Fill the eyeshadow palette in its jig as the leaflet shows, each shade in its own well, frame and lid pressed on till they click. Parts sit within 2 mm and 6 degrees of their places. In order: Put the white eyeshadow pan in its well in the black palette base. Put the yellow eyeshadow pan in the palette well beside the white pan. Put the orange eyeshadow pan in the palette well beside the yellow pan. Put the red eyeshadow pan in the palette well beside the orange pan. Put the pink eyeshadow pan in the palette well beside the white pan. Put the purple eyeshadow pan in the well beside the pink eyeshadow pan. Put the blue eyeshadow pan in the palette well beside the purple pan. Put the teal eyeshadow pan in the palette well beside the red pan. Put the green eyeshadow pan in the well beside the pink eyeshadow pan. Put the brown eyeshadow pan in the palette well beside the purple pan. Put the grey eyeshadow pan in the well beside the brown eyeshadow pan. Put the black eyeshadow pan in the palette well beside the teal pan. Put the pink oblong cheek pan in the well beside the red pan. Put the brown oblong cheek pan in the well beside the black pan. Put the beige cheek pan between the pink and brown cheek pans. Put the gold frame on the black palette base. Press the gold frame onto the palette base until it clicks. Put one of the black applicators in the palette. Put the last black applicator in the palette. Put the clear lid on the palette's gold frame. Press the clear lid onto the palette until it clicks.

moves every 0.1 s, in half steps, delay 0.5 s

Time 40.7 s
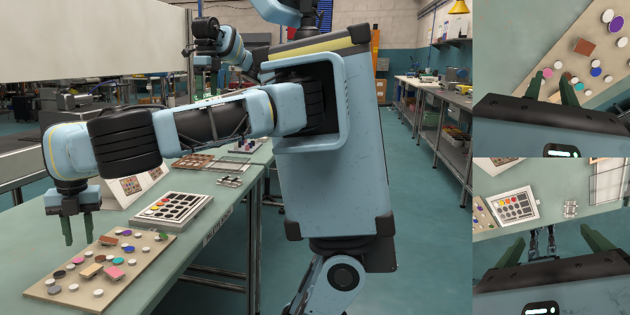C516 R479535557500600500531500595110e522515611 L412611436501600500598499521034e462537381

hold
hold
hold
L500512500
L500526500
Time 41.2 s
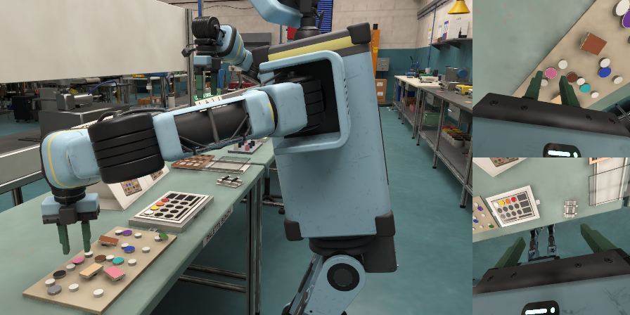C516 R479536557500600500531500595110e522515611 L412613435500600500598500521034e462538381

L501530498
L500524500
L500514500
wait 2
L500500500500498500489
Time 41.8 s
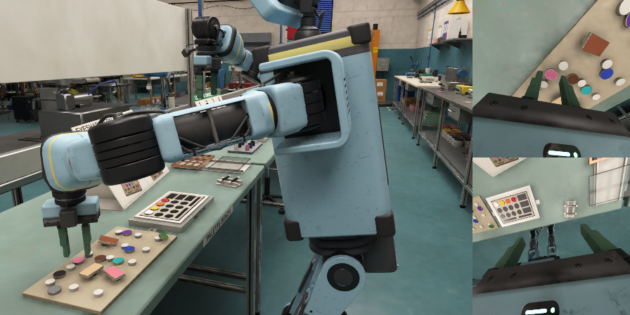C516 R479536557500600500531500595110e522515611 L412617435500600500598500521034e462539382

hold
hold
hold
hold
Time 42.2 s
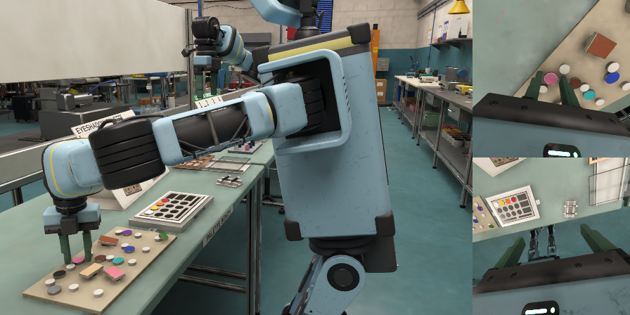C516 R479536557500600500531500595110e522515611 L412619435500600500598500521034e462540383

L500500500500502500497
hold
hold
L500482500
L502462504500498500500
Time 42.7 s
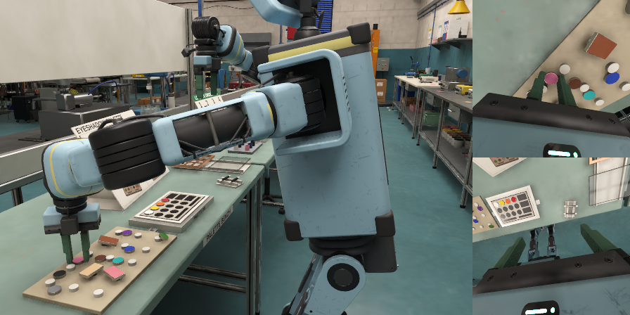C516 R479536557500600500531500595110e522515611 L412619435500600500598500522025e462540383

L512446525500494500500
L529444551500492500500e492476509
L544454578500484500500e484480523
L553468593500474500500e480490537
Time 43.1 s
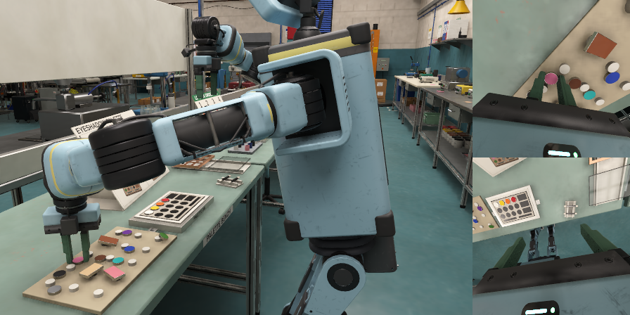C516 R479536557500600500531500595110e522515611 L412617435500600500598500521025e462540382

L558480601500470500500e475500548
L559486602500470500500e474502557
L561494603498470499500e473506566
L560494605500470500500e476508573
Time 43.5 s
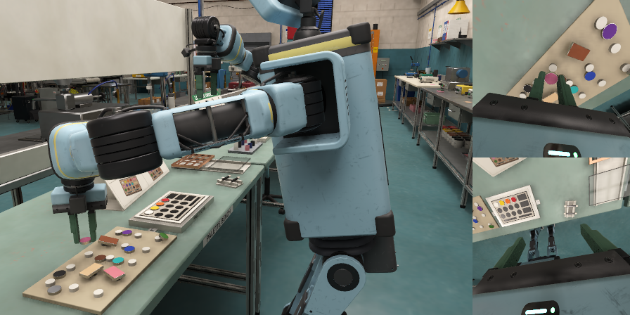C516 R479535557500600500531500595110e522515611 L417606445500600500596500529025e461535384

L561502603501470498500e477512578
L560510600501472498500e482516582
L552524588500478500500e488522576
L540534570502486501500e495524564
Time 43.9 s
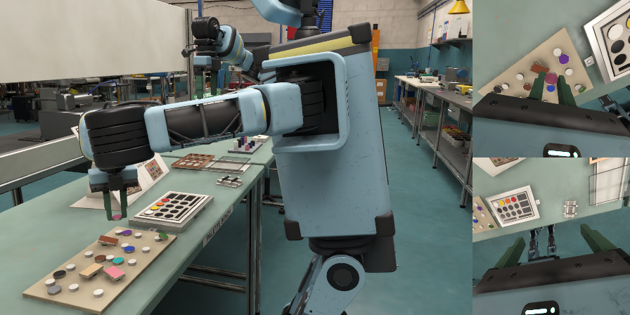C516 R479535557500600500531500595110e523515611 L432603470499600499586501552025e455536396

L524540540
L509536516500498500500
L502522501
L500508500
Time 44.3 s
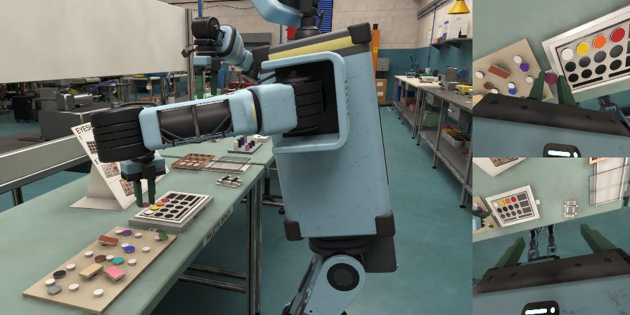C516 R479536557500600500531500595110e522515611 L443605489500600499575501566025e451539414

hold
L500500500
hold
hold
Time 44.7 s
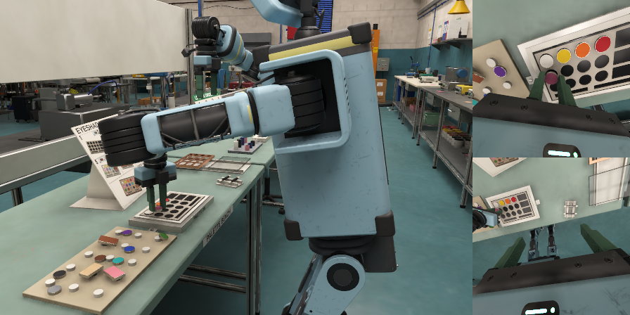C516 R479536557500600500531500595110e522515611 L446612494500600499573501568025e451543419

hold
L502508501501500498500
L503514499
L501514498
L501508498
L503506499
L503506499
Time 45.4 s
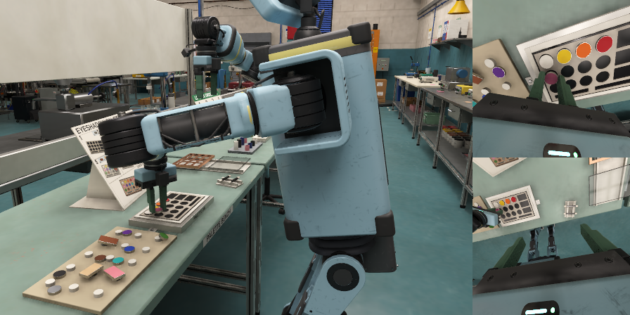C516 R479536557500600500531500595110e522515611 L446613494500600499573501568025e451544419

L501504498
hold
hold
hold
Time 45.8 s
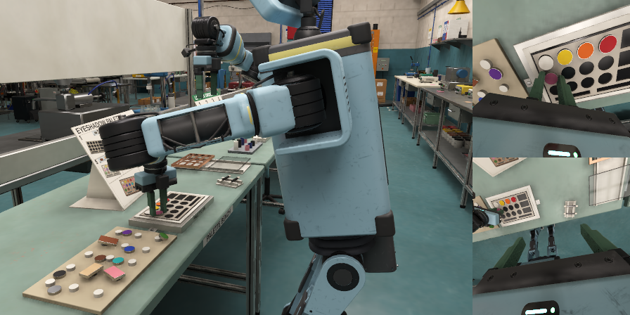C516 R479536557500600500531500595110e522515611 L446615494500600500573500568025e452545419

hold
hold
hold
L501502498500500500505
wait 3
L496494495
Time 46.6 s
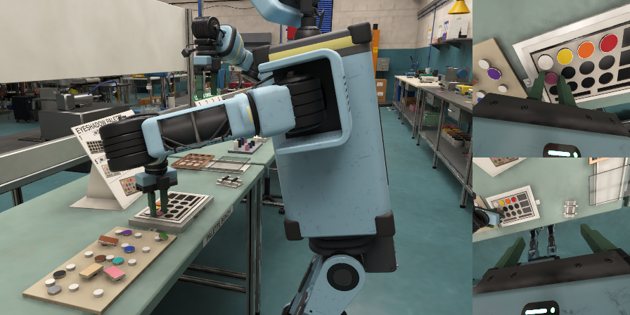C516 R479536557500600500531500595110e522515611 L446615494500600500574500568025e452545419

L492478487500498500500
L477470466500488500504
L458480436500472500500
L447492417500462500500e510486427
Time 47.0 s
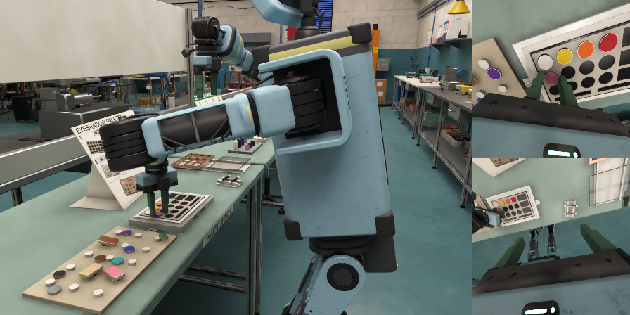C516 R479536557500600500531500595110e522515611 L447615494500600500574500568030e452545419

L445498413500460500500e513488430
L452504427500468500500e513494444
L468514450500482500500
L483514474
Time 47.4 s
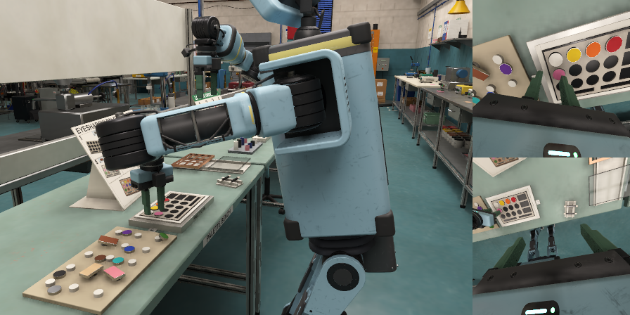C516 R479535557500600500531500595110e522515611 L442611486500600500566500575034e452543411

L494506491500498500500
hold
L500500500
hold
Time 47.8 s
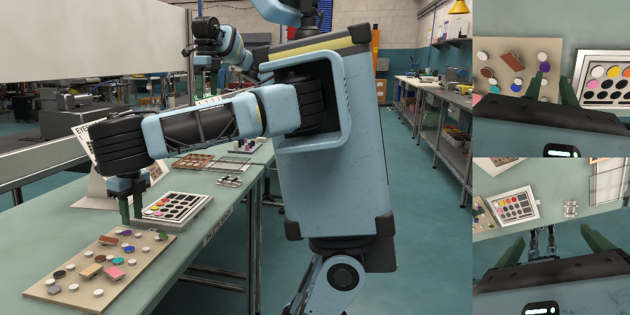C516 R479536557500600500531500595110e522515611 L432612470500600500547500588034e455541399

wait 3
L499512502
L495524504
L496530502
L500524500
L500514500
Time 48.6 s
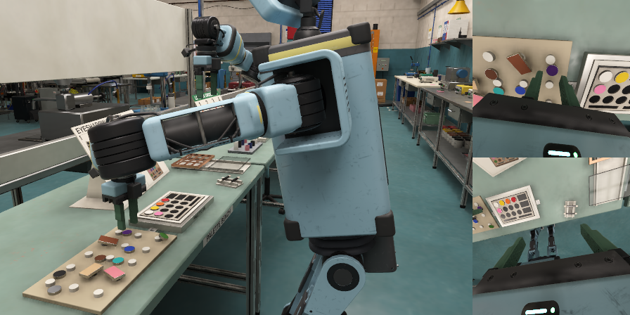C516 R479536557500600500531500595110e522515611 L431613469500600500547500588034e455542398

hold
hold
L502500501498500499489
hold
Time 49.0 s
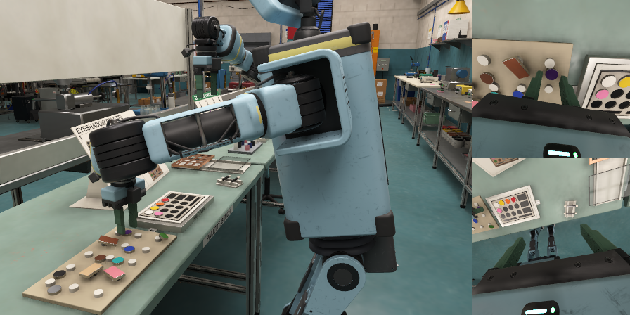C516 R479536557500600500531500595110e522515611 L430618470500600500547500588034e455544400

L500500500
hold
hold
hold
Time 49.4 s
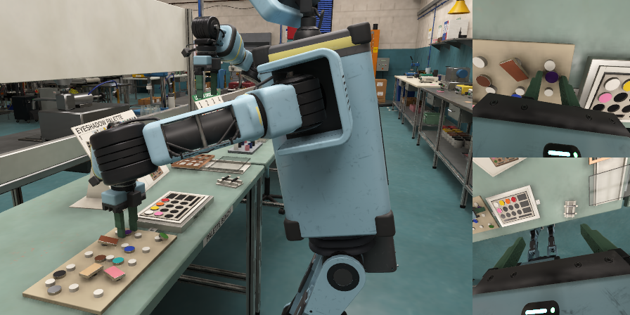C516 R479536557500600500531500595110e522515611 L430619470500600499547500588028e455545400

L500480500
L502460504500496500500
L513442523502478501500
L528440545500460500500e488476526
L539452567500442500500e485484548
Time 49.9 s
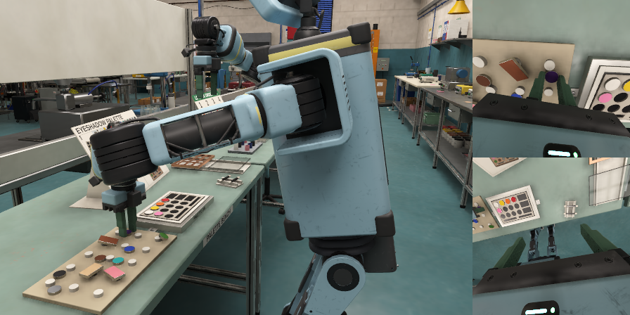C516 R479536557500600500531500595110e522515611 L430619470501600499547500588025e455545400

L547470582500430500500e485496562
L550486587500424500500
L550496584500424500500
L547514577500432500500
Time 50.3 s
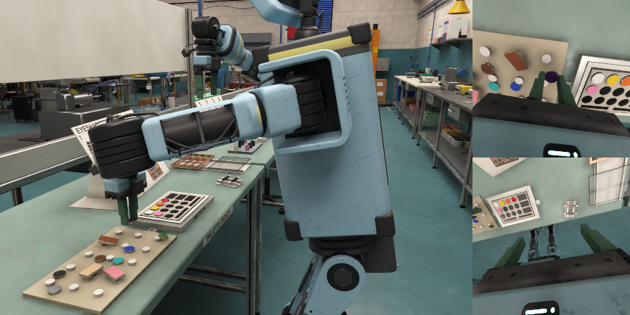C516 R479535557500600500531500595110e522515611 L433608475500600500532500595025e454540402

L540532565500446500500
L524542540500468500500
L509540516502488501500
L501524503502496501500
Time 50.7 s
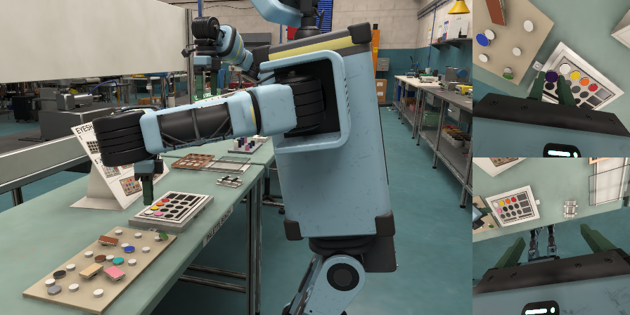C516 R479536557500600500531500595110e522515611 L445604495500600500472500596025e451542417

L500508500
hold
hold
hold
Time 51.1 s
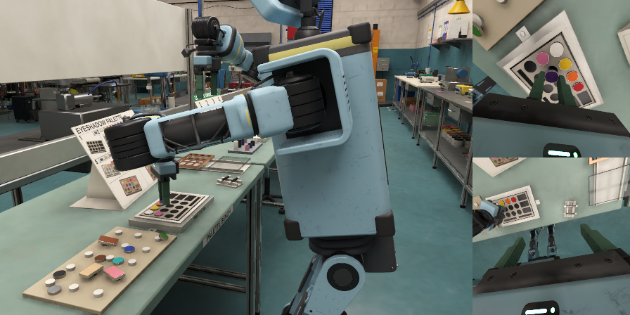C516 R479536557500600500531500595110e522515611 L449611502500600499454500589025e452548426

hold
hold
L500508500501502498500
L500516500
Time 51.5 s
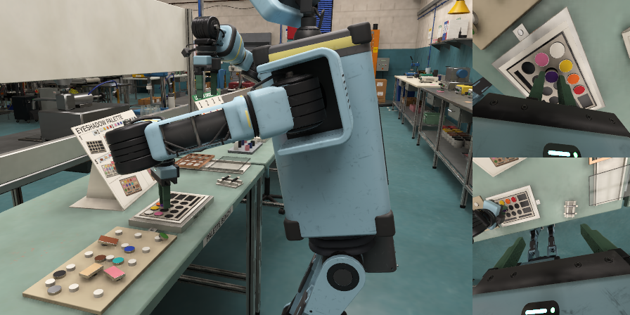C516 R479536557500600500531500595110e522515611 L449612502499600500453500588025e452548426

L500514500
L500508500
L503506499
L504506501
L502504501e498494503
hold
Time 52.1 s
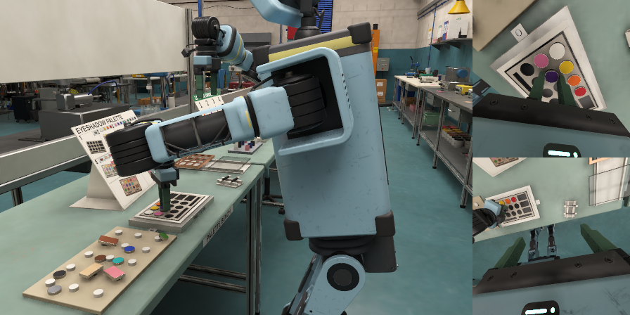C516 R479536557500600500531500595110e522515611 L449615502500600500454500589025e453549426

hold
hold
hold
hold
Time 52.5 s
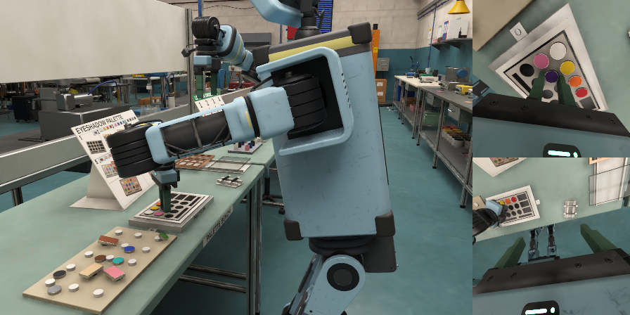C516 R479536557500600500531500595110e522515611 L450615502500600500454500589025e453549426

hold
L500500500
hold
hold
hold
L500500500500500500505
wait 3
L500494500
L499478497
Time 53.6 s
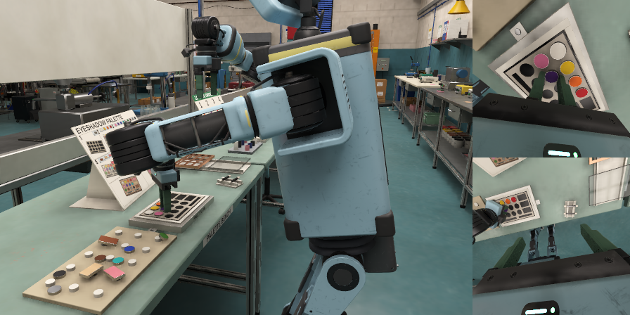C516 R479536557500600500531500595110e522515611 L450615502500600500454500589025e452549426

L496460485500506500500
L491448460500516500500
L486450431498526499504
L480464407500538500500
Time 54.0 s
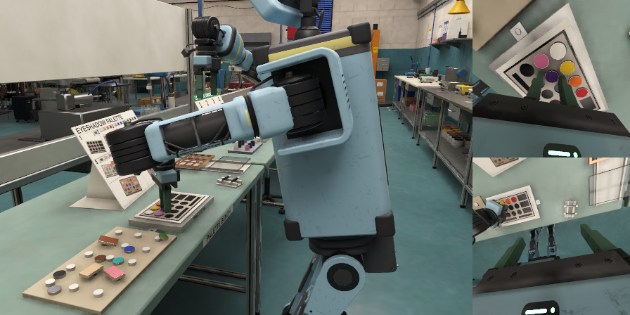C516 R479536557500600500531500595110e522515611 L450615502500600500454500589030e452549426

L477482391501548498500e514474396
L476492385498550499500e522476395
L476500385498550499500e529482399
L477510386498552499500e537488402
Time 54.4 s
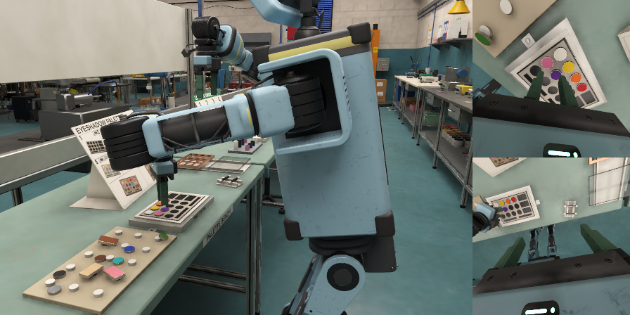C516 R479536557500600500531500595110e522515611 L448604491500600500468500595034e451543417

L478518392500548500500e540492411
L481526406500538500500e541496428
L486536428498526499500
L492540458
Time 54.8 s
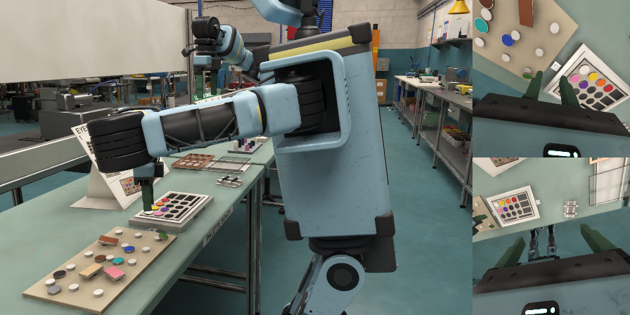C516 R479536557500600500531500595110e523515611 L443603470501600500500500600034e456539395

L498536482498504499500
L498518496
hold
hold
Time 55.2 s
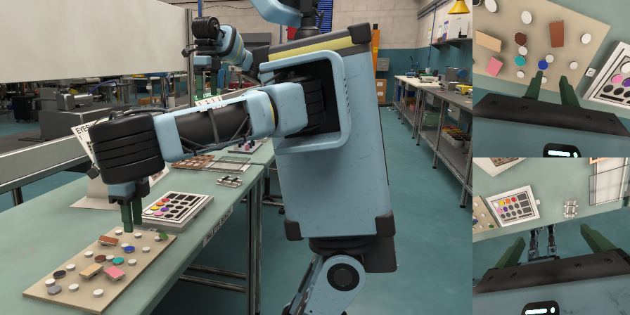C516 R479535557500600500531500595110e523515611 L439608449501600500528500596034e464538379

hold
hold
hold
hold
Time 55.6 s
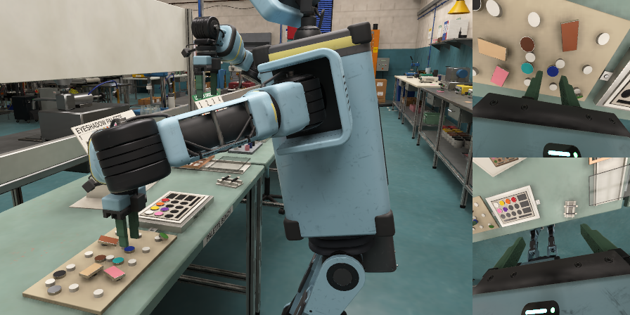C516 R479536557500600500531500595110e523515611 L439613447501600499530500595034e465540378

L501512503501500503500
L501524506
L502528504
L500524500
L500514500502500501500
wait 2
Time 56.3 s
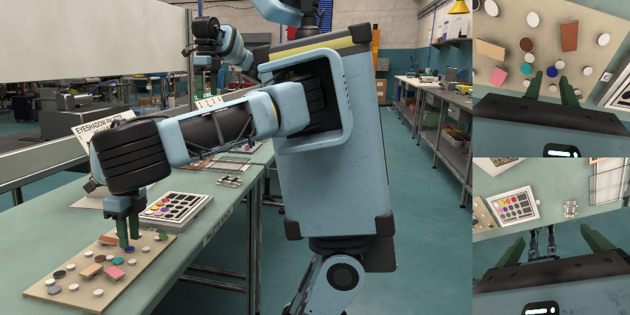C516 R479536557500600500531500595110e523515611 L439616448500600499530500595034e465541379

hold
L500500500500500500489
hold
hold
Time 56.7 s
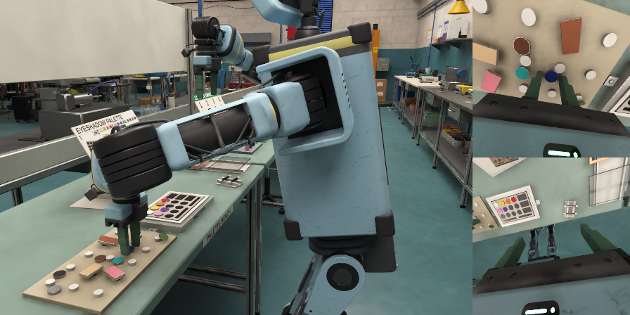C516 R479536557500600500531500595110e523515611 L439618448500600500530500595034e465542379

hold
hold
L500500500500500500497
hold
hold
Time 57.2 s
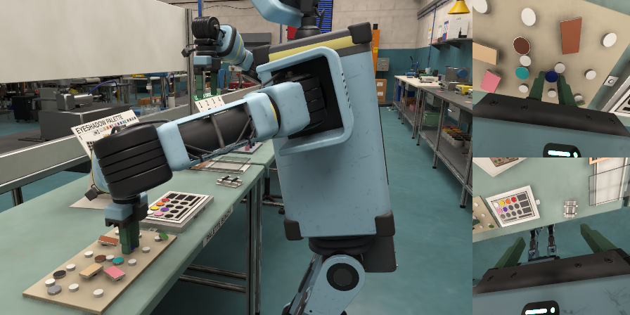C516 R479536557500600500531500595110e523515611 L439618448500600500530500595025e465542379

L500484500
L501464503
L505448525500494500500
L510444550500486500500
L517454579498474499500e462488557
L520466600498462499500e456494581
L522480611500458500500e457504594
L523486614500456500500
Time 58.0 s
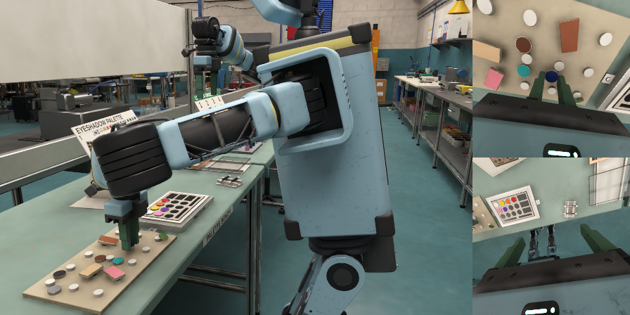C516 R479536557500600500531500595110e523515611 L439613449500600500529500596025e464540379

L527494612500454500500
L525494613500454500500
L524502612500454500500
L523512609500458500500e497514606
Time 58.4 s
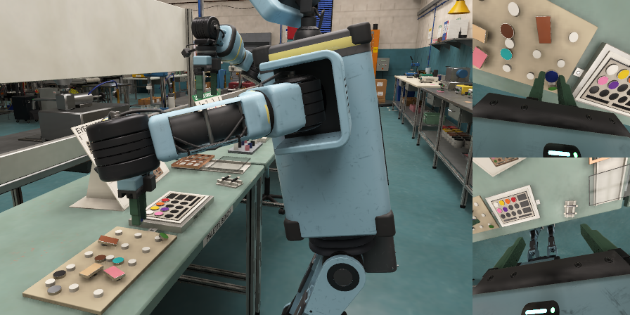C516 R479536557500600500531500595110e522515611 L443604467500600500508500600025e456539395

L520524593502468501500e504514592
L516534573502480501500e508520570
L509542540503490499500e508524542
L503536517
